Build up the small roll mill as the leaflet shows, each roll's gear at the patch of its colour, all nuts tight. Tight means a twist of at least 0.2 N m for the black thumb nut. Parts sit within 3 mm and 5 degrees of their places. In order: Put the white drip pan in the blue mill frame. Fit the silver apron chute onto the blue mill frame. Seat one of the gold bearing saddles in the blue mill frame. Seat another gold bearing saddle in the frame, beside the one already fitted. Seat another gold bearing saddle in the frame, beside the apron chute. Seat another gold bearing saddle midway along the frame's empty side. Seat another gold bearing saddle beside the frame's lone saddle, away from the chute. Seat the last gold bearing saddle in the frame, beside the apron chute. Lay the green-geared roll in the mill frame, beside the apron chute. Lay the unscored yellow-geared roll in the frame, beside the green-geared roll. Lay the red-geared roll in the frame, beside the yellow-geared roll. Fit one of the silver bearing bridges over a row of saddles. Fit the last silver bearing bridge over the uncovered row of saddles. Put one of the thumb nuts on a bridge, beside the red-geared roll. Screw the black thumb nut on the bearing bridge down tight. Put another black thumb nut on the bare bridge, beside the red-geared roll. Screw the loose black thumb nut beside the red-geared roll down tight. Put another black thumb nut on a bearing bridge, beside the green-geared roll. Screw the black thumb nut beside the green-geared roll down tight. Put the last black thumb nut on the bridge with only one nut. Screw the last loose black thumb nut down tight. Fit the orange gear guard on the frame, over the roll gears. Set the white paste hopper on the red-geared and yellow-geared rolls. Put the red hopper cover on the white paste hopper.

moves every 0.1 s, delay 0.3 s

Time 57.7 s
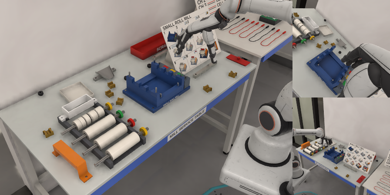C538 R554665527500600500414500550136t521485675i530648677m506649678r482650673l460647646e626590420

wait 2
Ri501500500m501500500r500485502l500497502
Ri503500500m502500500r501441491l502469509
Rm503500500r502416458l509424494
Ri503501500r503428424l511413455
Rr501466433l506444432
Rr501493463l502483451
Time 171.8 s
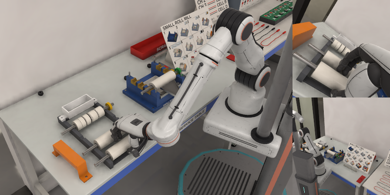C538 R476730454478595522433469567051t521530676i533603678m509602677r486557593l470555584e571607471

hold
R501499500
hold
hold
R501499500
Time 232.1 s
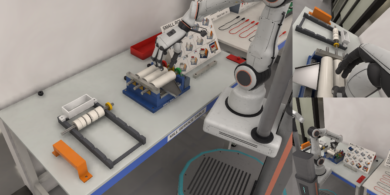C538 R528697560491600499405492470034t521538677i533594678m508594677r486557593l470556584e617588501

R537507530500518500500
R537509530501518500500
R538512531501518500500
R537515531500517500500
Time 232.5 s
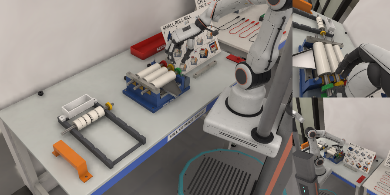C538 R544699573488599500401488497034t521538677i533594678m508594677r486557593l470556584e617588495

R537517532501518500500
R537518531501518500500
R538518530501518500500
R538519531501518500500
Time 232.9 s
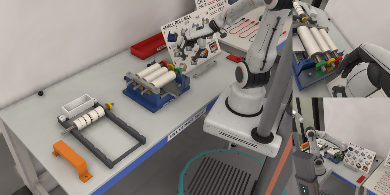C538 R560704587485599503404485524034t521538677i533594678m508594677r486557593l470556584e614588498

R537519531502518500500
R536518530502518500500
R532518526502516500500
R526519522502513499500
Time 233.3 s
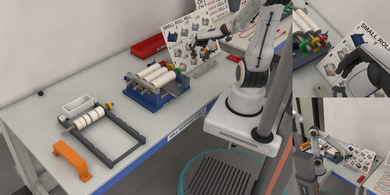C538 R577712601484598507414483549034t521538677i533594678m508594677r486557593l470556584e613587507

R517519514501509499500
R509516507501505499500
R503509503
R501503501
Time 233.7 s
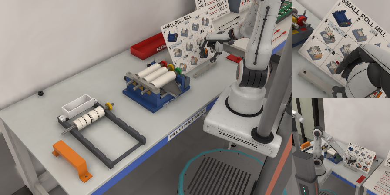C538 R589720612485598511427481566034t521538677i533594678m508594677r486557593l470556584e615588518

hold
hold
R499500499
hold
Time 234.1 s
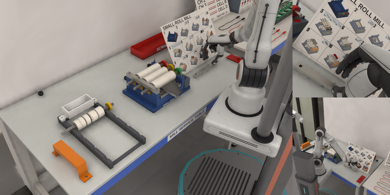C538 R591723613486598512429481568034t521538677i533594678m508594677r486557593l470556584e615588520

R499503500
R499509500
R498515500
R499520500
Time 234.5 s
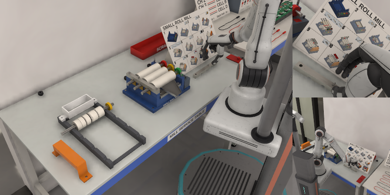C538 R591724613486598513429481568034t521538677i533594678m508594677r486557593l470556584e615588520

R500519500t500506500i500495500m501496501
R500514500
R500508500m500496501
Rt500506499i500496499m500497499r500500499
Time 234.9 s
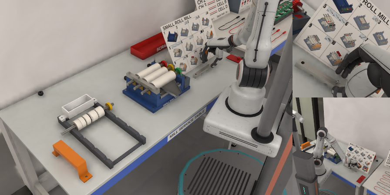C538 R590731613486598512429481568034t521539677i533594678m508593677r486557593l470556584e617590529

Rt500501500i500499500m500499500r500500501
hold
Rt500498500r500500501
Rt500504500i500494500m500494500
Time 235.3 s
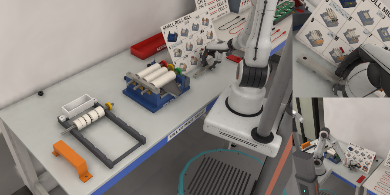C538 R591734613486598512429481568021t522546676i533588678m509589678r486557593l470556584e617591531

hold
Ri500494499m500494499
Rt500505498m499497498r500500499
Rt501516495i498492497m499492496r500500496l500500497
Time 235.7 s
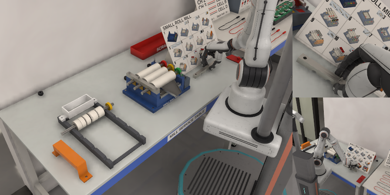C538 R591734613486598513429481568017t522547677i534586679m509586679r486557594l470556584e617591531

Rt503527490i498487495m499488494
Rt503529489i497486495m499487494r500500496l501501496
Rt503529489i498485495m499486494r500500496l501501496
R499494499r499500496
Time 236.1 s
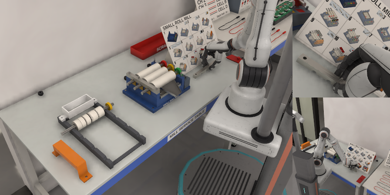C538 R590734613486598513429481568015t521548676i533584678m509584678r486557591l470556582e617591531

R497485497501498500500r499500496l500501497
R493477492501494500500r500501496l500501497
R488472485500490500500
R484472479500486500500r500501496l500501497
